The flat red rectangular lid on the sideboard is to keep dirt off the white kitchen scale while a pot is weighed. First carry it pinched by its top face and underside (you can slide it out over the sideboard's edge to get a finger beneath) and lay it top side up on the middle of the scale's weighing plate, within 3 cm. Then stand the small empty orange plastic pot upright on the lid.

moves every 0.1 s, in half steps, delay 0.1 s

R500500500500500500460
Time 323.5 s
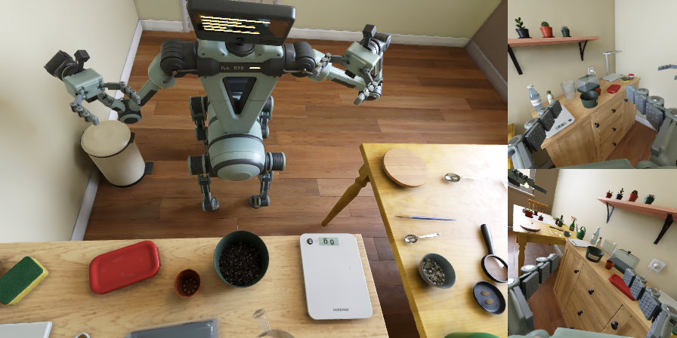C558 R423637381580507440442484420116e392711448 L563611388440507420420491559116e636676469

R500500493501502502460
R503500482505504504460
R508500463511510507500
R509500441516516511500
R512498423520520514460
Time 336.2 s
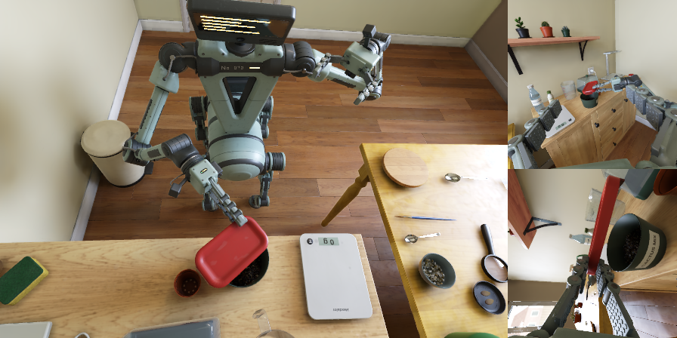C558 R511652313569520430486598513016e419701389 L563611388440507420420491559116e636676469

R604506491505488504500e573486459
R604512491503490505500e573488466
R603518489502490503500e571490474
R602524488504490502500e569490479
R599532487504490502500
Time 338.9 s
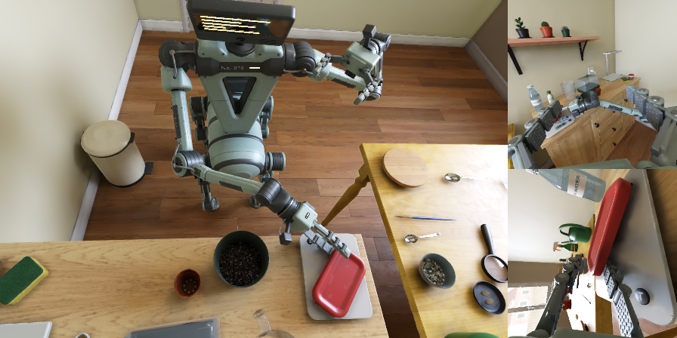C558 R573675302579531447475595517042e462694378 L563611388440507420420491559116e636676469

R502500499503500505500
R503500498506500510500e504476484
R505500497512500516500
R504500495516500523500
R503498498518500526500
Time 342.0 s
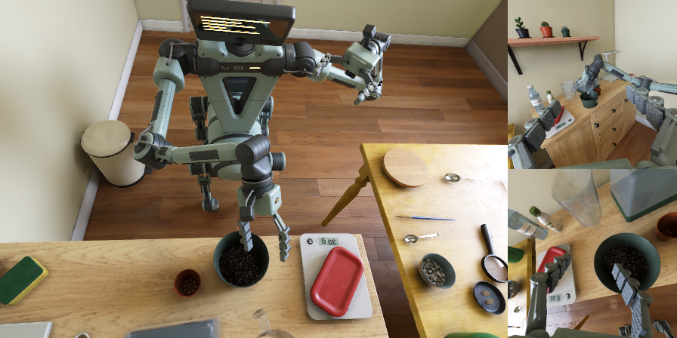C558 R516655295515578440416542534088e439653362 L563611388440507420420491559116e636676469

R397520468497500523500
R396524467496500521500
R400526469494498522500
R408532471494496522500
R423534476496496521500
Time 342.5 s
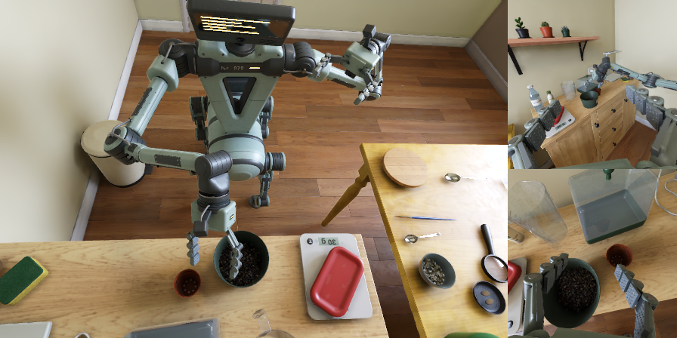C558 R487662287499577436408525531091e422654366 L563611388440507420420491559116e636676469

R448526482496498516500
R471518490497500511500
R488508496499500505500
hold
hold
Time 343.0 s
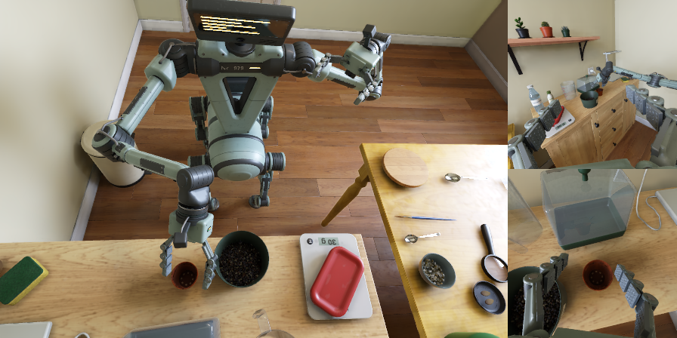C558 R477667283492575434405515529091e417655367 L563611388440507420420491559116e636676469

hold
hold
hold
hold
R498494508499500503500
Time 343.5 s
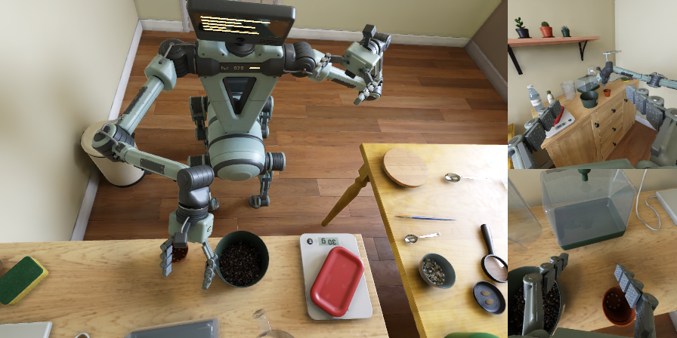C558 R477667283492575434405515529090e417655367 L563611388440507420420491559116e636676469

R493488520499502505500
R483486538498502508500
R474490553497498511500
R468502556501492509500
R471512552506490506500
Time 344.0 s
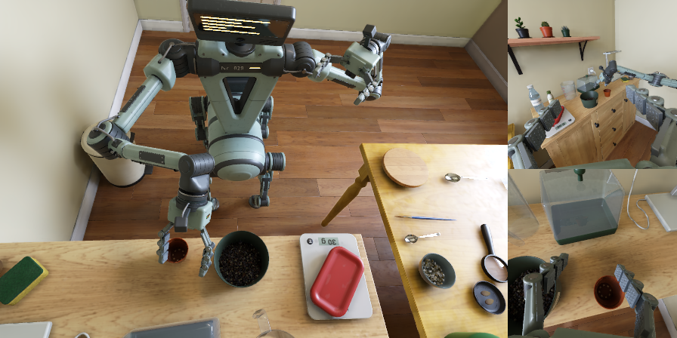C558 R473665293488573432404509527091e410655371 L563611388440507420420491559116e636676469

R478514537507490503500
R486510520505492501500
R493506509503496501500
hold
hold
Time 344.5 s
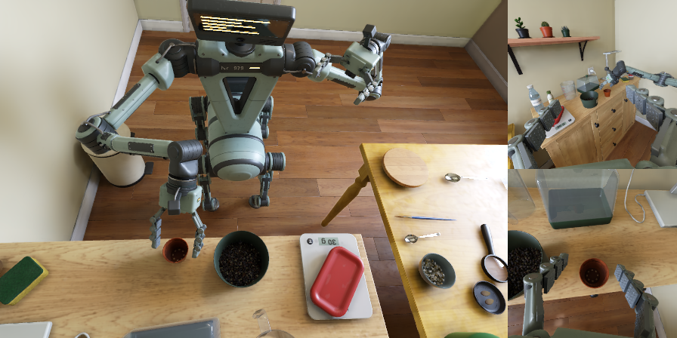C558 R468667300491575434402506521091e404656374 L563611388440507420420491559116e636676469

hold
R498508504
R493520509
R492530507
R492534502
R495530499
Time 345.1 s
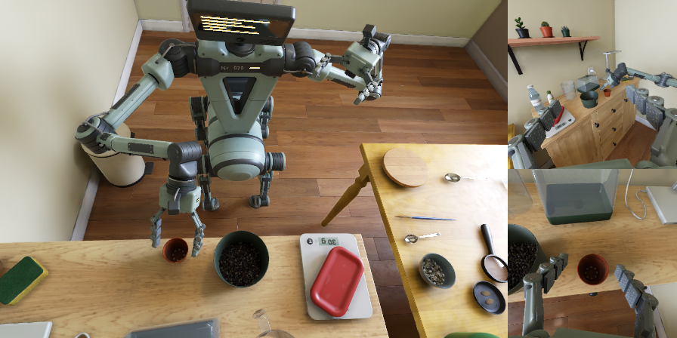C558 R467672301491575434402506521090e402659376 L563611388440507420420491559116e636676469

R498522497
hold
R500504500
R500500500500502500468
hold
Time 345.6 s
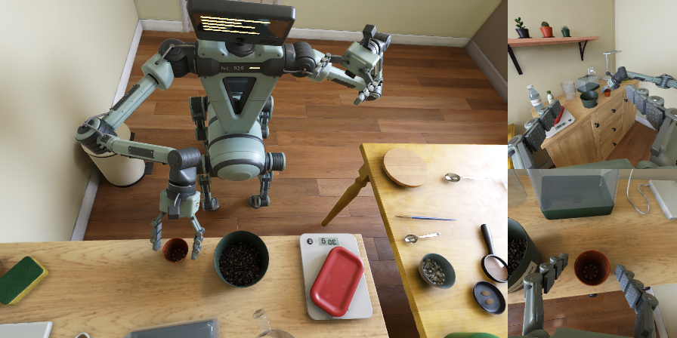C558 R467676301490575434402506521091e402661376 L563611388440507420420491559116e636676469

hold
hold
hold
hold
hold
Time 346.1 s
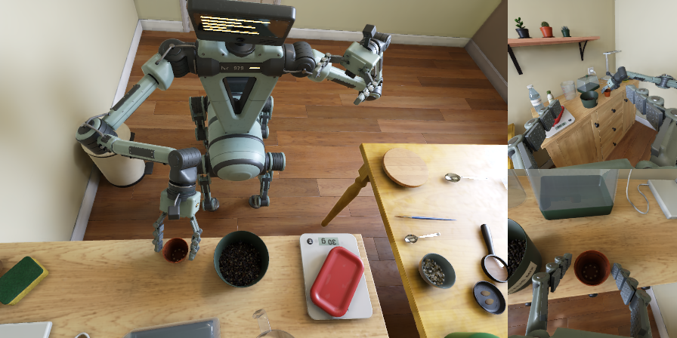C558 R467676301490575434403506522066e402661376 L563611388440507420420491559116e636676469

hold
hold
hold
R500492500
R500482500
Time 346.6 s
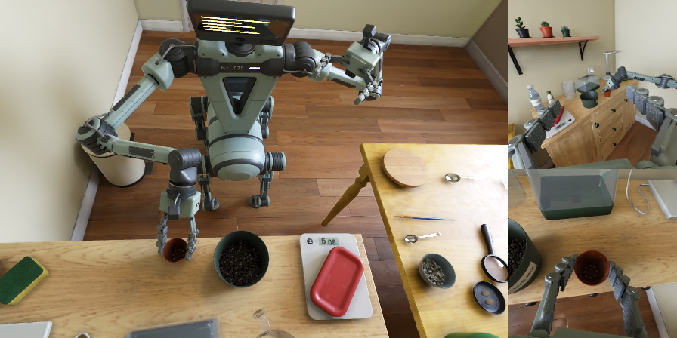C558 R467675301490575434403506522060e402660376 L563611388440507420420491559116e636676469

R500472500
R500464500
R500468500
R500478500
hold
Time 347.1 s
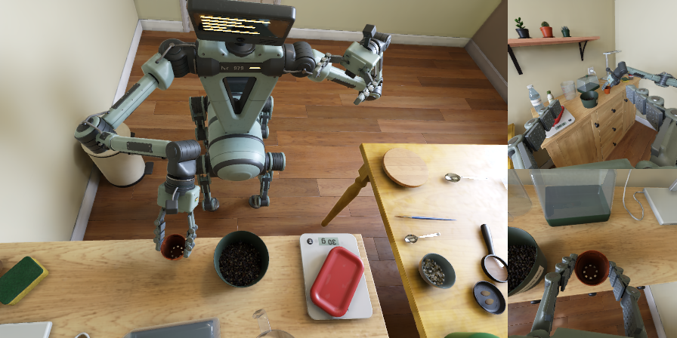C558 R467668301490575434403506522060e403657375 L563611388440507420420491559116e636676469

hold
R498500501
hold
R500500500
hold
R505494497500498500500
R513484495500494500500
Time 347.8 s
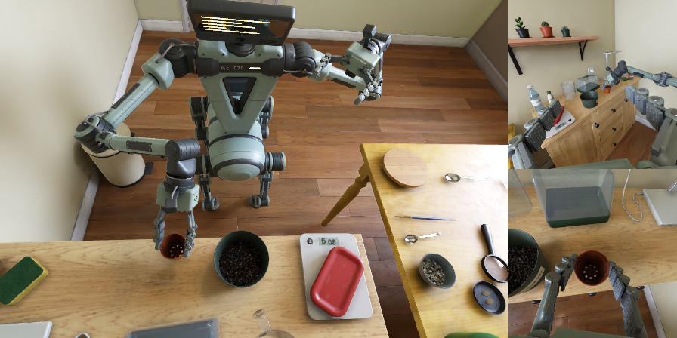C558 R467667301490575434402506521060e403656374 L563611388440507420420491559116e636676469

R527466491502488499500
R546450484502482499500
R563442476500480500500
R574444472499478498500
R583454471501476497500
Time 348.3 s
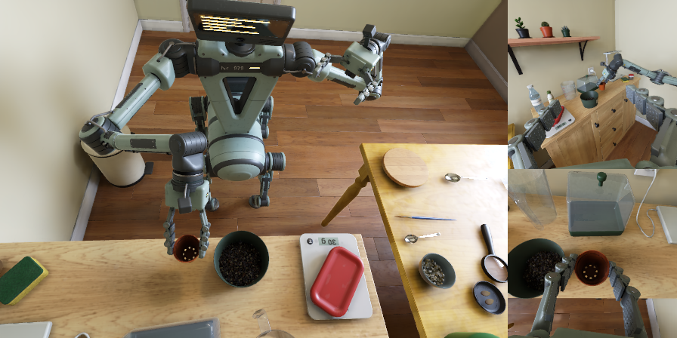C558 R481654295502576434400507505060e414650368 L563611388440507420420491559116e636676469

R591468473501476497500
R598480476499478498500
R600490480499480498500
R602500483499480498500
R603506485499480498500
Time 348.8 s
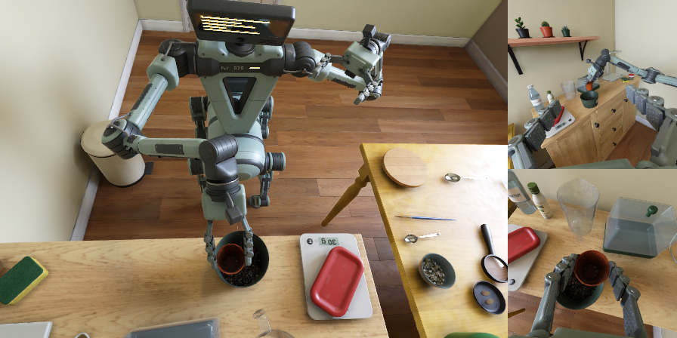C558 R508649289516576437402508484060e433644362 L563611388440507420420491559116e636676469

R602510488499480498500
R602514490501480497500
R603518492501480497500
R603522492499480498500
R601524493498480497500
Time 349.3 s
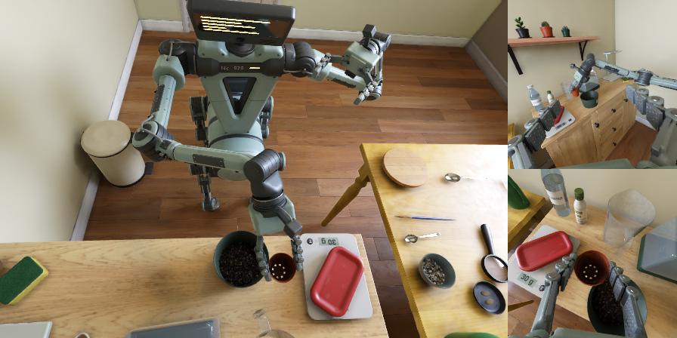C558 R536653286528577443406509466060e453642361 L563611388440507420420491559116e636676469

R599526494498480497500
R597530495499478498500
R596532496499478498500
R587534497501482497500
R573534498499486498500
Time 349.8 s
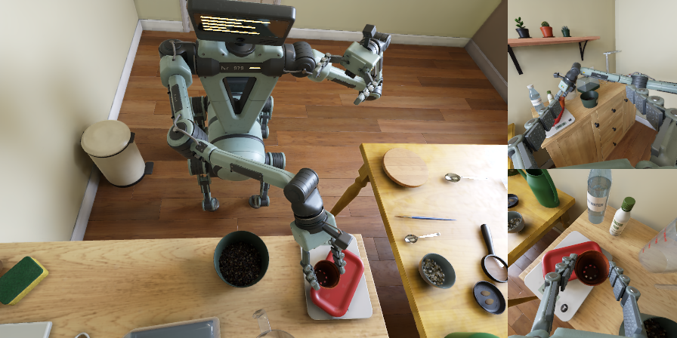C558 R563661285540577450415511449060e475641365 L563611388440507420420491559116e636676469

R556532499499490498500
R537526499499494498500
R520518498
R511512498
R504508500
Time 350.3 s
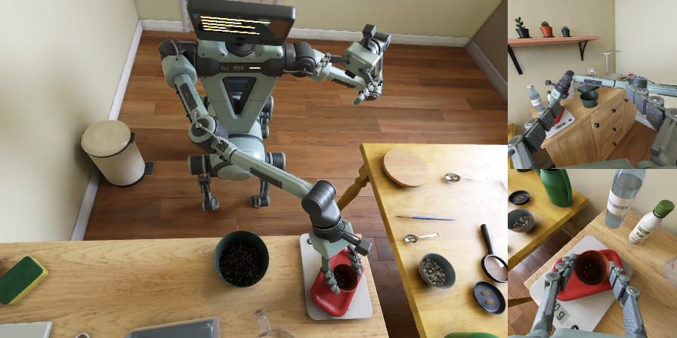C558 R572667284543576451418511444060e484641368 L563611388440507420420491559116e636676469

hold
hold
hold
hold
R500502500501500502524
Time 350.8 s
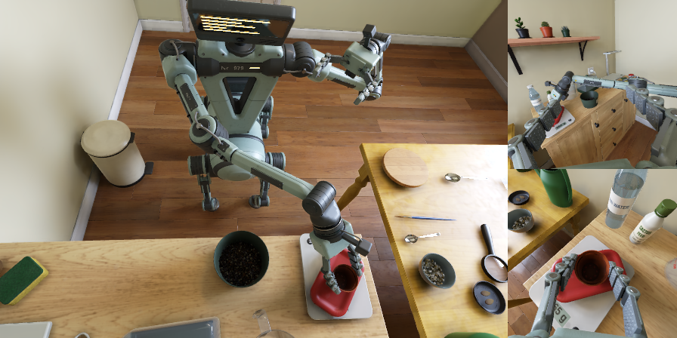C558 R573667284543576451418511444060e484642368 L563611388440507420420491559116e636676469

hold
R500502500500500500500
hold
hold
hold
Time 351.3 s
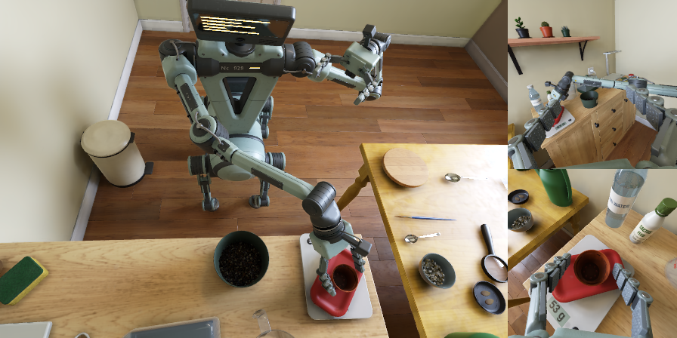C558 R573667284543576452418511444084e484642368 L563611388440507420420491559116e636676469

R500498500
R498492501
R498482504
R493468509
R488454514
